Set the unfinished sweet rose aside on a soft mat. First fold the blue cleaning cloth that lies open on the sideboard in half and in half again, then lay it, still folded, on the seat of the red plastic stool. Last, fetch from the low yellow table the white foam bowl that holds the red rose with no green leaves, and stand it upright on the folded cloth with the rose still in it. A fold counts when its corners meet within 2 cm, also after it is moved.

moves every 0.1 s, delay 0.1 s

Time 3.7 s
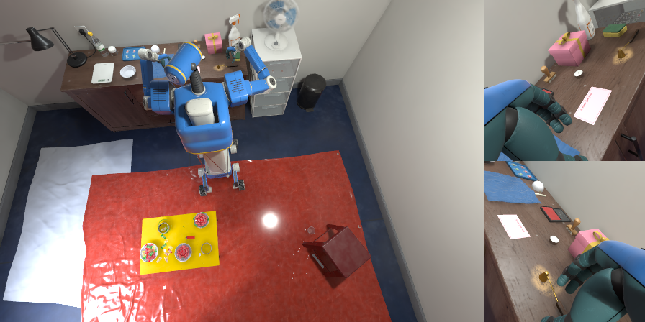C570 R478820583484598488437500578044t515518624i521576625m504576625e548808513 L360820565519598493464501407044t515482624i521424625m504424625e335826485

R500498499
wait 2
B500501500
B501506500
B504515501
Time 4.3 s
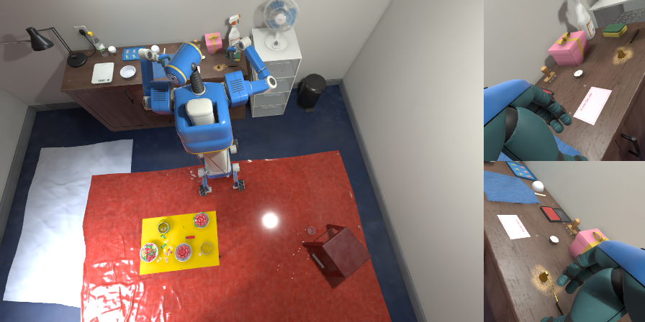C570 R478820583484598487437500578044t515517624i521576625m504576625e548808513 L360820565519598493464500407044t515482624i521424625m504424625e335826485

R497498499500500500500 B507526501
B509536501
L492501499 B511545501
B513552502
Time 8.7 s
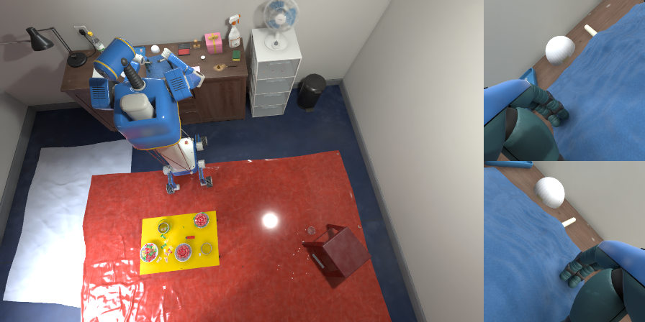C570 R345863616500600501479499598066t515507624i521587625m504587625e415822538 L297863605499600501521501402066t515493624i521413625m504413625e275833503

hold
R500501499 L500501500
R500502499 L500502500
L500502499
R500503500t500499500
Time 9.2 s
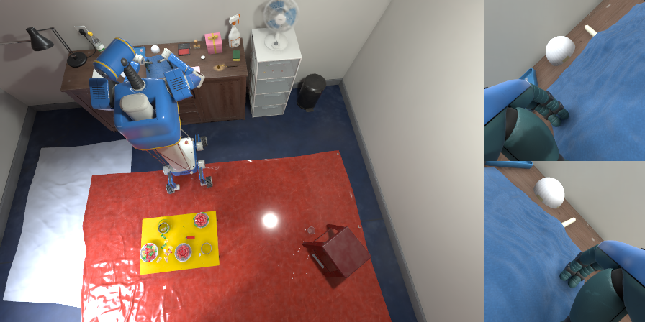C570 R345864615500600501479499598066t515507624i521587625m504588625e415822538 L297864605499600501521501402066t515493624i521413625m504413625e275833504

hold
Lt500501500
hold
R500502499t500506500i500495500m500495500 Lt500494500i500505500m500505500
Lt500495500
Ri500495500m500495500 Lt500495500i500505500m500505500
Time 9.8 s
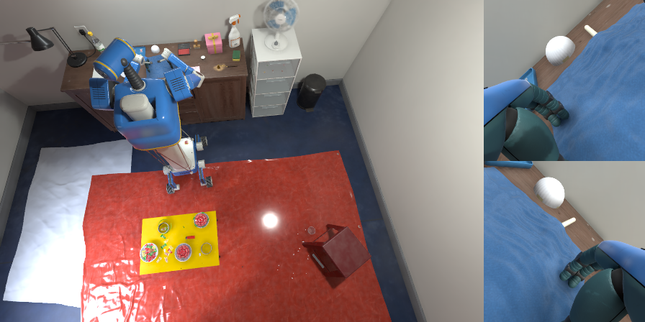C570 R345864616500600501479499598065t515507624i521586625m504587625e415822538 L297864605499600501521501402065t515493624i521414625m504413625e275833504

Rt500506500i500495500m500495500 Lt500495500i500505500m500505500
Ri500495500m500495500 Lt500495500i500505500m500505500
Rt500505500i500495500m500495500 Li500505500m500505500
Rt501505500i500495500m500495500 Lt500495500i500505500m500505500
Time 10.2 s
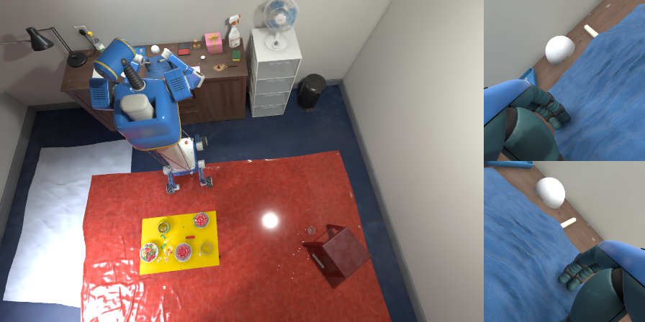C570 R345864615500600501479499598053t515512624i521579625m504579625e415822538 L297864605499600501521501402053t515488624i521421625m504420625e275833504

R501502500i500495500m500496500 Li500505500m500505500
Rt500505500i500495500m500496500 Lt500495500i500505500m500505500
Ri500495500m500496500 Lt501500500i500505500m500504500
Rt500505500i500495500m500496500 Li500505500m500504500
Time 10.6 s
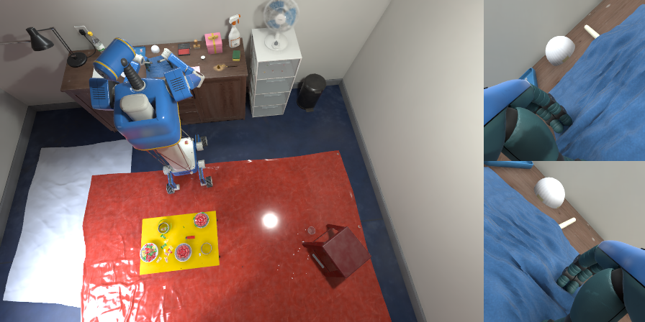C570 R345864615500600501479499598045t515515624i521574625m504575625e415822538 L297864605499600501521501402046t515486624i521425625m504425625e275833504

Rt500505500i500495500m500496500 Li500505500m500504500
Rt500499500i500495500m500496500 Li500505500m500504500
Ri500494500m500496500 Li500505500m500504500
Ri500494500m500496500 Lt500501500i500505500m500504500
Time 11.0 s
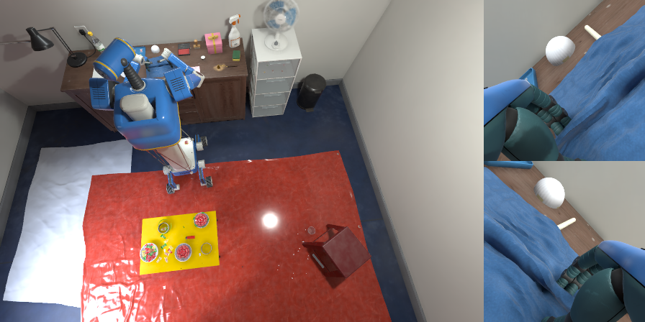C570 R345863615500600501479499598037t515518624i521569626m504569625e415822538 L297863605499600501521501402041t515486624i521431625m504430625e275833504

Ri500494500m500496501 Li500505500m500504500
Ri500494499m500496500 L500502499i500506500m500504500
Ri500494500m500495500 Li500506500m500504500
Ri500495500m500495500 Li500506500m500504500
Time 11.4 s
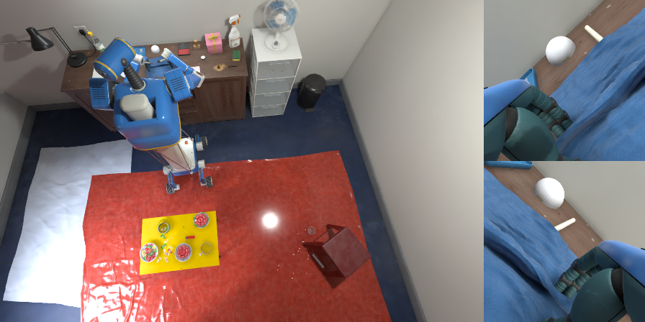C570 R345863616499600501479499598032t515516624i521562625m504564625e415822538 L297863605499600501521501402037t515487624i521436626m504435625e275833504

Ri500495500m500495500 Li500506499m500504500
Ri500494500m500495500 L500502499i500506499m500504500
Ri500494500m500495500 Li500505500m500504500
Ri500494500m500495500 Li500504500m500504500
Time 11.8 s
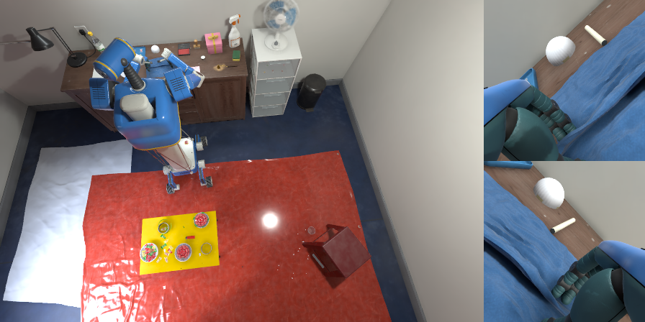C570 R345863616499600501479499598026t515516624i521556626m504558625e415822538 L297864605499600501521501402030t515487624i521443625m504440625e275833504

Ri500494499m500495500 Li500504500m500504500
Ri500494498m500495500 Li500505500m500504500
Rm500495500 Li500505500m500504500
Rm500495500 Li500505499m500504500
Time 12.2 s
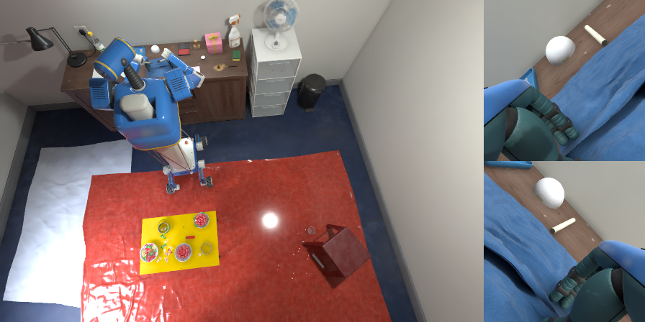C570 R345864616499600501479499598019t515516624i521549625m504552625e415822538 L297863605499600501521501402026t515487624i521448626m504445625e275833504

Rt501511499i500498499m500499499 Li500504499m500504500
Rt502526495i499489495m500496497 Lm500504500
Rt503538489i497481491m501492495 Lm500504500
R500501500t503534487i496482490m501489494 Lt501487500i499503499m500500499
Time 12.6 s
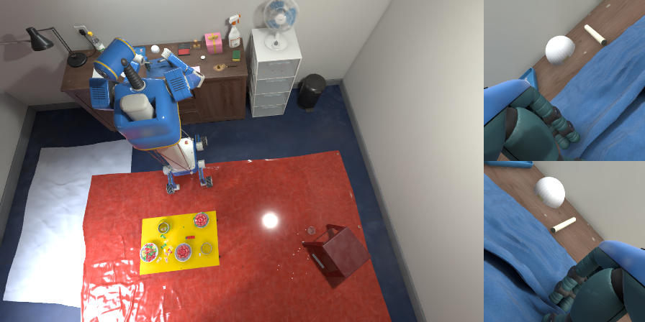C570 R345864615500600500479499598004t516526623i522543623m504547624e415822538 L297864605499600501521501402020t515486624i521453625m504450625e275833504

Rt504531488m500490496 Lt502472495i498512494m500504497
Rt504531487i496480488 Lt503460489i497520489m500509495
Rt504532486 Lt504464486i497519489m501512495
Rt504533486 Lt503467487i496517490
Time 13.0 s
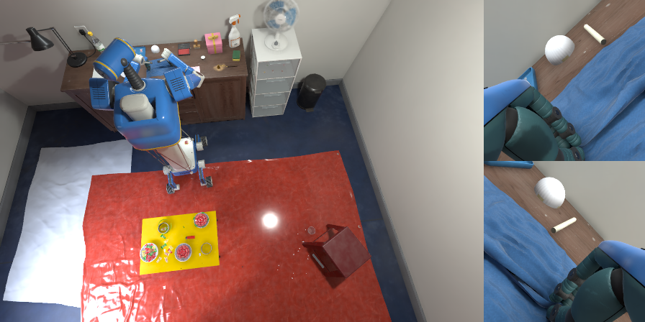C570 R345864615500600501479499598000t515532623i521545624m505543623e415822538 L297864605500600500521500402000t516472623i521458622m504456622e275833504

Ri497479487 Lt504468487i497519489
Lt505467486m501506497
Rt504533485
Lt505467485i497519488
hold
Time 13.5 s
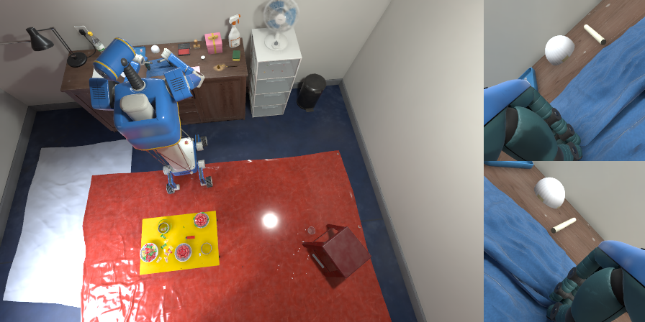C570 R345864615500600501479499598000t515533623i521546624m505544624e415822538 L297864605500600501521501402000t515468623i520457623m505459622e275833504

R501500500 L500499500
R501492498 L500492498
R502482495 L500482495i497520488
R502473490 L500473490
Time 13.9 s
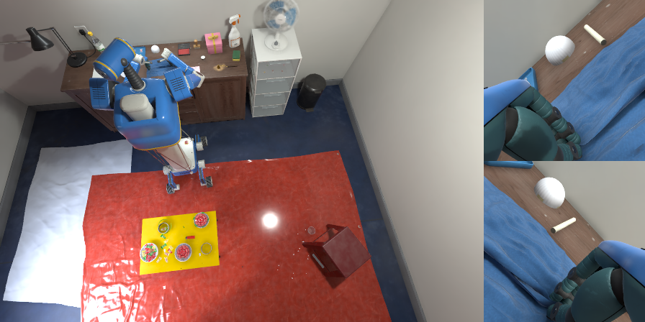C570 R345863615500600500479499598000t515533623i521546624m505544624e415822538 L297863605500600500521500402000t515468623i521456623m505459622e275833504

R502469486 L501468485
R502467481 L501467480
R502467476 L502467477
R503467472 L502468473
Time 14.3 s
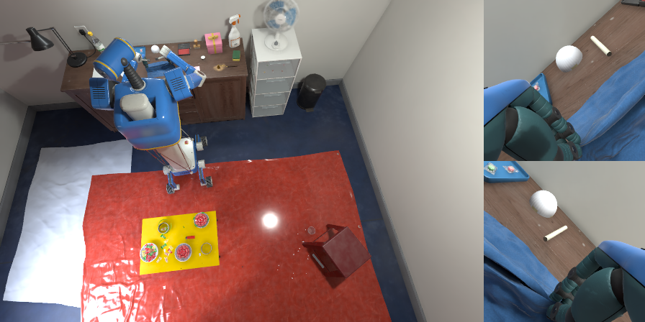C570 R346851610500600501479499598000t515533623i521546624m505544624e419821538 L297851600500600501521501402000t515467623i521456623m505458622e273833503

R504469468 L503469469
R504473463499502499500e508499499 L503472466499502500500
R504478458498504499500 L503478464498503500500
R504485454497505499500 L503486462497505499500
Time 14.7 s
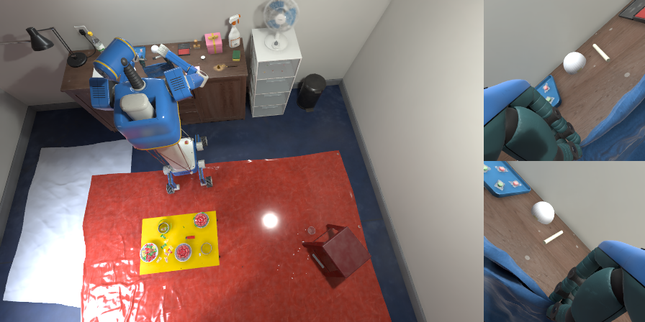C570 R348839597500600501480499598000t515533623i521546624m505544624e423821537 L298839587500600501520501402000t515467623i521456623m505458622e271834500

R505492452496506499500 L503492460496506499500
R504501453496506499500 L503501461496506500500
R503509456496505500500 L503509464496505500500
R503517464496502500500 L503517469496503500500
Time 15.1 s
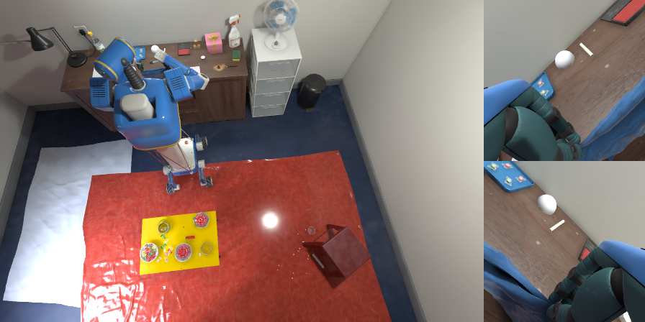C570 R350836578500600497488503599000t515533623i521546624m505544624e424825533 L300836571500600497512497401000t515467623i521456623m505458623e269837493

R503524471495501499500 L502523475495501499500
R502527484495500499500 L501527486495500499500
R500528496494500499500e505505491 L501528496495500500500
R499525510494500499500 L499525510494500500500
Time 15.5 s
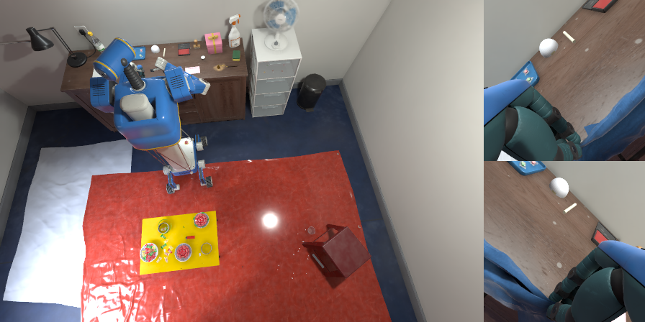C570 R351845566501600491490509599000t515533623i521546624m505544624e426831526 L301845561501600490510490401000t515467623i521456623m505458623e268842483

R499522521493500499500 L498522521493500499500
R498518529493500500500 L498518529493500499500
R497515533493500500500 L497515533493500499500
R497511534494500500500 L497511535495500500500
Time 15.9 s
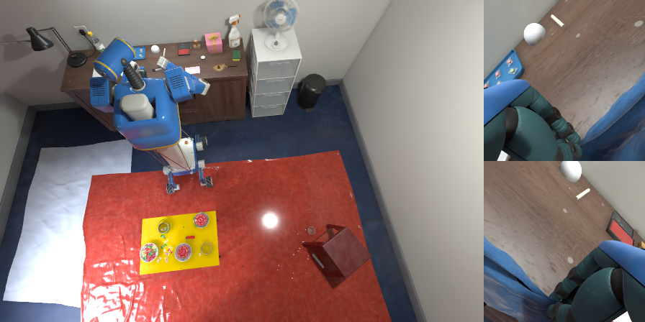C570 R350856575502598479490521597000t515533623i521546624m505544624e423829528 L300856570502598479509479403000t515467623i521456623m504458623e270839490

R497509535496500500500 L497508535496500500500
R497506535497500500500 L497505535497500500500
R497504535497500500500 L497504535497499499500
R497503535497500500500 L497503535497500499500
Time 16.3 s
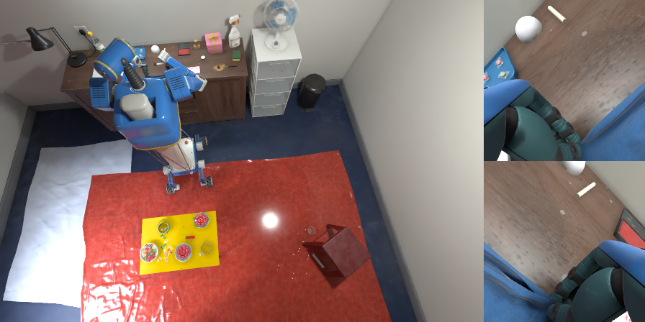C570 R349860588503596473490527596000t515533623i521546624m505544624e418826533 L299859583502596473510473404000t515467623i521456623m504458623e272835499

R497503536497500500500 L497503535496500500500
R497503536496500500500 L497503536496500500500
R497503534496500499500 L497503534497500500500
R498502521 L498502521
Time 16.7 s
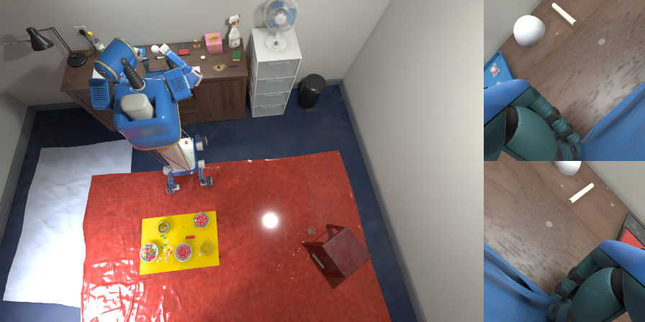C570 R347862605503594466490534594000t515533623i521546624m505544624e408818542 L297862600503594466509466406000t515467623i521456623m504458623e277823516

R499499508 L499500507500500500500
L499498499
hold
hold
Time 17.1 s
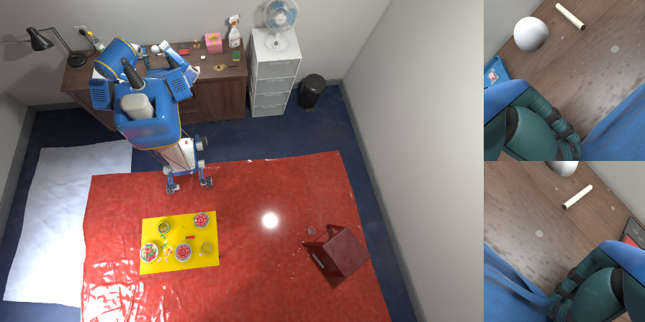C570 R347862609504594465491535593000t515533623i521546624m505544624e406817543 L297862604503594465509465407000t515467623i521456623m504458623e278821517

hold
hold
hold
hold
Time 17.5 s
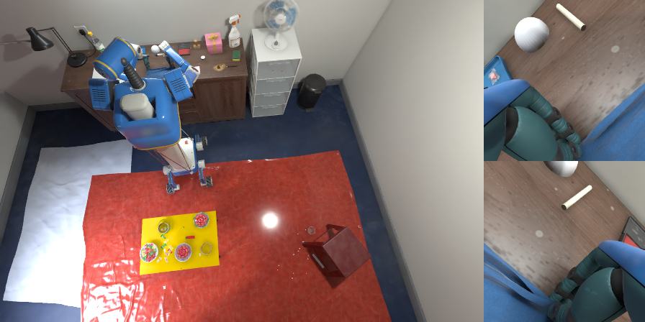C570 R347862609504594466491535593000t515533623i521546624m505544624e406817543 L296862604503594466509466407000t515467623i521456623m504458623e278821517

R500498501t504529488i497481490m500494496 L500497500t504471488i498516491m501504497
R500496503t502510497i500502499m499512501 L499495502t502489497i500495501m499486503
R500493503t500484502i501531504m499534504 L499493503t501516502i501469504m499465505
R500490503t500472502i501536502m499543503 L500490503t500529502i501457502m500458503
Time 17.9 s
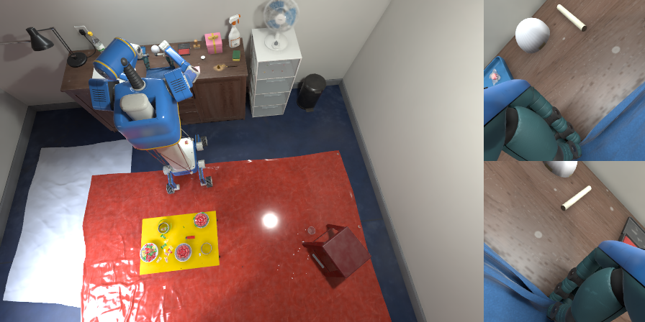C570 R347862609504594466491534593000t515534623i521547624m505546624e406816544 L296862604503594466509466407000t515465623i521454624m503456623e278821518

R500484503t500471501i499534499m500530499 L500484503t500530502i500467500m501474500
R500479502t500484500i499518498 L499478502t500516500i500483498m501485498
R502477500501498501500t500495500i499507499m500503499 L495475499501501499500t500505499m501494499
R504477497502495502500t500499500i500502500m500501500 L490473494503503498500
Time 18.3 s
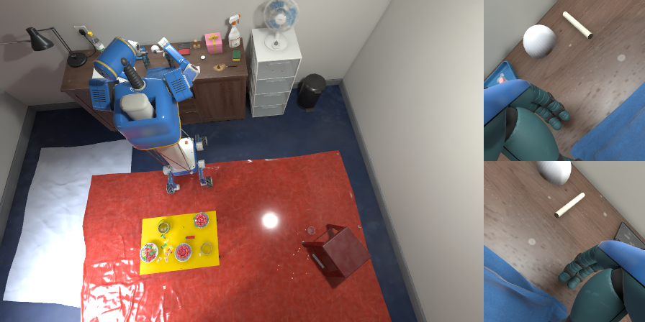C570 R347856611504594466491534593064t515507625i521585626m504586625e406814545 L296856606503594466509466407062t515492625i521415626m503417626e277818520

R506479493504490504500 L482474488504506497500
R508483490505486505500 L475476483506509495500
R510486489506484505500e527504494 L471477479506511494500
R511487488506483506500 L469478478507511494500
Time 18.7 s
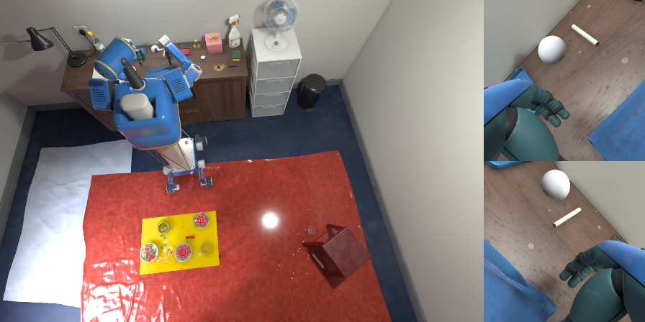C570 R349849609503596471477529593066t515506625i521587626m504587625e412814544 L289846602505596471500471404066t515493624i522413625m504413625e270820516

R511488488505483506500 L469478479507510494500
R511488488505484506500 L470478479506510494500
R511487489505484506500 L469478479506511494500
R511487488506483506500 L469478479506511494500
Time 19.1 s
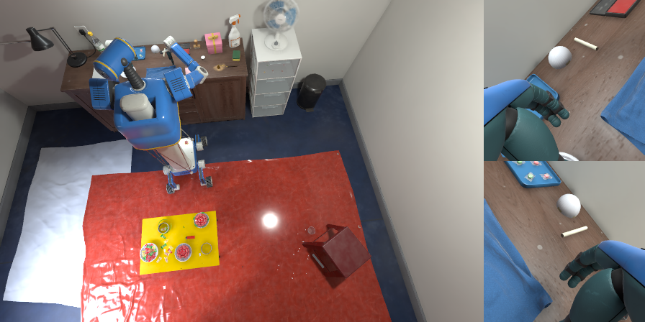C570 R353844605501598480453518586066t515506625i521587626m504587625e423816541 L277837594509598480484482403066t515493624i522413625m504413625e260823507

R511488488506483505500 L469478479506510494500
R511488488505484505500 L470478479506510495500
R511488489505484506500 L469479478506510495500
R511489490505485506500 L472480480506510495500
